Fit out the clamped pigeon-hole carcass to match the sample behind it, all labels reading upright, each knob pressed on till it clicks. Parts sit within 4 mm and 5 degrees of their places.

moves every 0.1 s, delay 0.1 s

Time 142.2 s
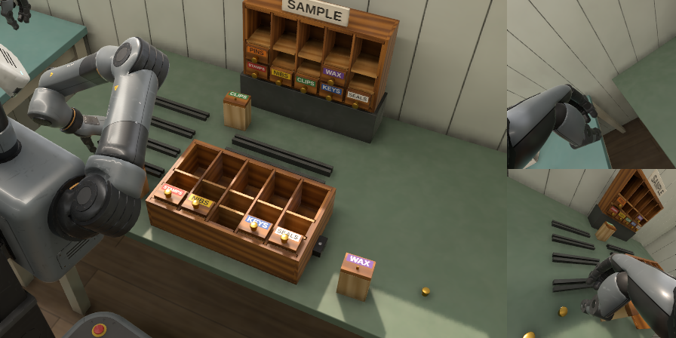C547 R392770519501600500589499546029t517524623i526570625m506570624r487540566e439671480 L330723602500600500465500406020t517471624i525435625m506435624r487460566e274693505

R480516507501492501500e494524508
R491508503501496501500e499511503
Re500504501
hold
hold
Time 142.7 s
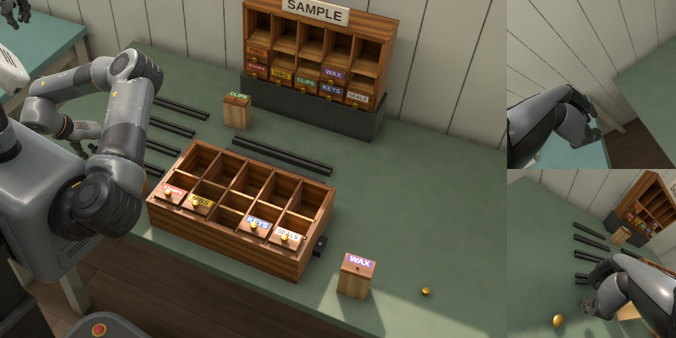C547 R384775522500600500583500555029t517524623i526570625m506570624r487540566e434680484 L330723602500600500465500406020t517471624i525435625m506435624r487460566e274693505

R502501493499499500500
R504502488499498500500
R504502490
R502500496500499500500
hold
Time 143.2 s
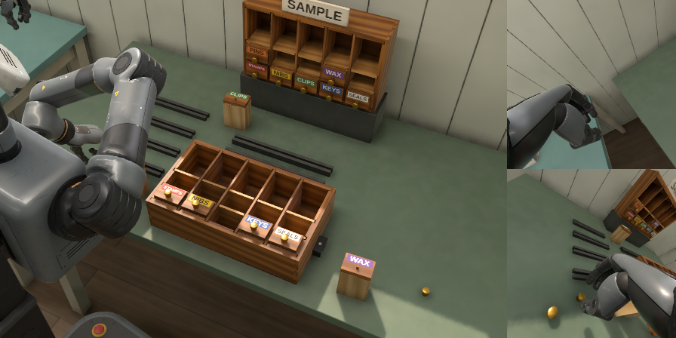C547 R385776518500600499582501557029t517524623i526570625m506570624r487540566e436679483 L330723602500600500465500406020t517471624i525435625m506435624r487460566e274693505

hold
R499507501t500502500i500497500m500498500
R499514501499500500500t500505499i500497499
R500517501t501515497i499492498m500494498r500500498
R501516501t500504500i500495500m500496500r500500501
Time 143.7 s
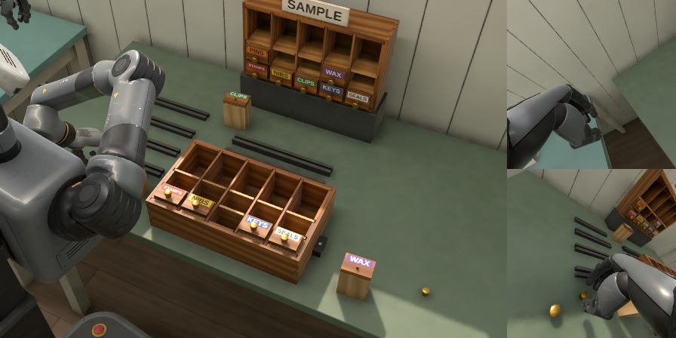C547 R385780519500600498582501557024t517527623i525567624m506568624r487540566e435681484 L330723602500600500465500406020t517471624i525435625m506435624r487460566e274693505

R500512499i500497501m500496501r500500501
R500506499t499495502i500498501m500498501r500500501e501510502
R500502500t500495501i500495500m500496500
R501501500i499494500m500495500
Rt500498500i499495500m500495500
